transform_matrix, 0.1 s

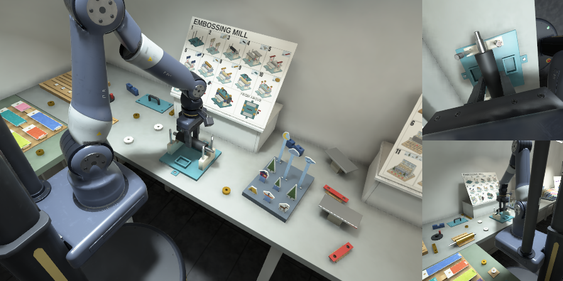R 365 -128 74, 0 0 -100, -100 0 0, 34. Base. Camera -207 -533 702, 65 37 -66, 53 -84 5
matrix: -0.002 -1.000 0.001 0.365 -1.000 0.002 -0.004 -0.128 0.004 -0.001 -1.000 0.074; gripper: 0.034
base: 0.000 0.000 0.000

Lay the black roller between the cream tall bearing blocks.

matrix: -0.002 -1.000 0.001 0.364 -1.000 0.002 -0.004 -0.127 0.004 -0.001 -1.000 0.072; gripper: 0.023
